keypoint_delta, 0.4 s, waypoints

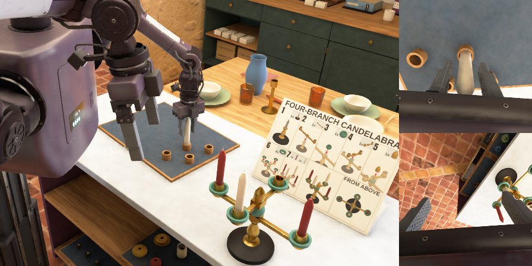R -72 371 591, 19 98 -3, 13 0 99, 110. L 1 772 1271, 0 100 0, 83 0 55, 40. Base. Camera 866, 3 52 85, 100 -6 0

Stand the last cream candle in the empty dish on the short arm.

R500500500 L499500500468499477535499522 B500500500
